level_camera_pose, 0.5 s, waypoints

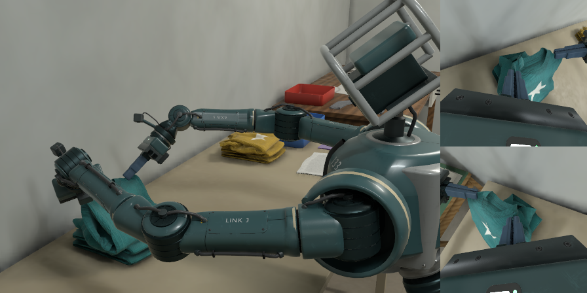R -243 518 1385, -65 66 -38, -31 23 92, 3. L -327 520 1236, -11 65 75, 91 -24 34, 3. Base. Camera 676, 0 30 95, 100 0 0
R439630596435566462469523592003 L418630559489565575591476534003 B500500500

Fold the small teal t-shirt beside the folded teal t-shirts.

R450620590448567448440515579002 L429621552508566574599484504000
